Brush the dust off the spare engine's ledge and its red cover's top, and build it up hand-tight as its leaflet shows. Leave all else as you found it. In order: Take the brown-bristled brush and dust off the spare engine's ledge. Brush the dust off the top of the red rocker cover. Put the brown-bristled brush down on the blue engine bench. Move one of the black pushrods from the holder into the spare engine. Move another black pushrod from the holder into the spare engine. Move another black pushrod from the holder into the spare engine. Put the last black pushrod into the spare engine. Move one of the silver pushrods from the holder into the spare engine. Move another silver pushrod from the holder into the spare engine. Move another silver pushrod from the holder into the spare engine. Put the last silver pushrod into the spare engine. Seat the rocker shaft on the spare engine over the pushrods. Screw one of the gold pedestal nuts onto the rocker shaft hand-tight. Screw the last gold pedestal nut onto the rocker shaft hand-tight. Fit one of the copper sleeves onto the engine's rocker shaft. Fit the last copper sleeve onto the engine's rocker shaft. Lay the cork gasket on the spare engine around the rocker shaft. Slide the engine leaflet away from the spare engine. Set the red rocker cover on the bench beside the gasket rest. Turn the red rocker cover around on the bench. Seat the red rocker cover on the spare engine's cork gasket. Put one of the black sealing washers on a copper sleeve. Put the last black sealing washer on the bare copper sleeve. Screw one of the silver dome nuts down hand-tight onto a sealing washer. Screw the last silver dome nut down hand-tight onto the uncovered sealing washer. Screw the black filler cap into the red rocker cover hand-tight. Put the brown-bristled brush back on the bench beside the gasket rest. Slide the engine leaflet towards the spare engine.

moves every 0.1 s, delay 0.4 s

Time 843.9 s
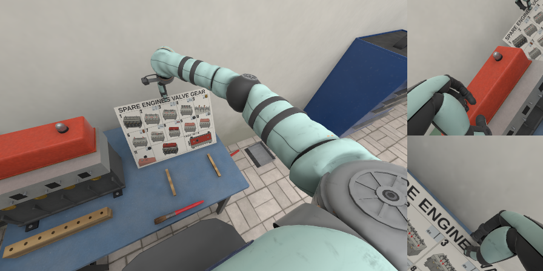C551 R463607384507598481462521590000t513535604i519545606m503546604e530556327 L383570280500600501524500403012t515478590i514444592m505463562e379581209 E474547

R506492491500498500500
R508496486500497500500
R510498485500496500500
R509500486500496500500
R505503491
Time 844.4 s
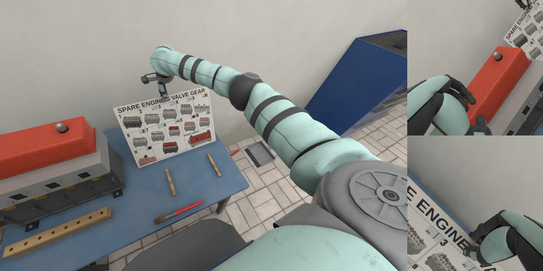C551 R464605383508598481462521590000t513534604i520544606m503546604e531555328 L383570280500600501524500403012t515478590i514444592m505463562e379581209 E474547

R502506497
R501503499
hold
hold
hold
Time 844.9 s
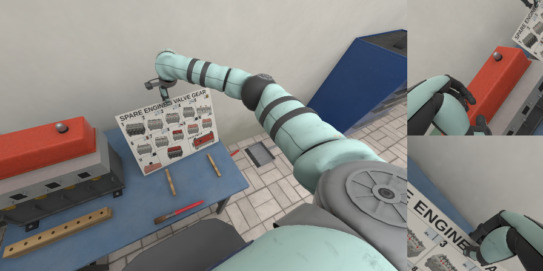C551 R467606377509598482457520588000t513534604i520544606m503546604e540557330 L383570280500600501524500403012t515478590i514444592m505463562e379581209 E474547

Rt501508497i498494497m500498499
Rt499500500i500499500m500499500
Rt500499500i500501500m500501500
Rt500498500i500501500m500502500
Rt500498500i500502500m500503500
Rt500498500i500503500m500503500
Rt500492500i500512499m500509500
Rt500487500i500516499m500514500
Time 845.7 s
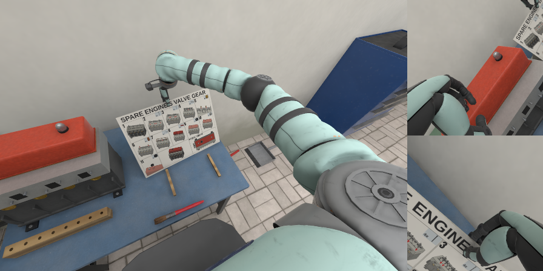C551 R467607377509598482457521588002t513532604i520545606m503548605e540557330 L383570280500600501524500403012t515478590i514444592m505463562e379581209 E474547

Rt500486500i498515499m500513500
Ri498509500m500507501
Rt500494500
Ri499501500
Rm501500500
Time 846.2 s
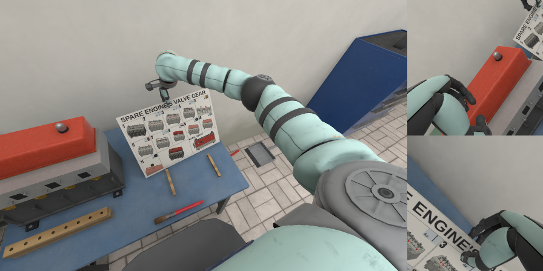C551 R467607377509598482457520588023t512523604i520558605m503559605e540557330 L383570280500600501524500403012t515478590i514444592m505463562e379581210 E474547

hold
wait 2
R501494500
R500484502
R499477503
R500475503
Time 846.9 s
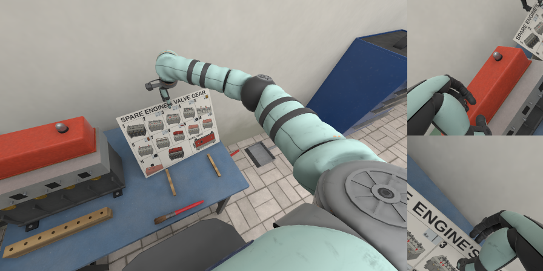C551 R467607377509598482457520588036t512515604i518564605m504563605e540557330 L383570280500600501524500403012t515478590i514444592m505463562e379581209 E474547

R501473500e498484501
R504471494
R507467488
R510463482
R511462480
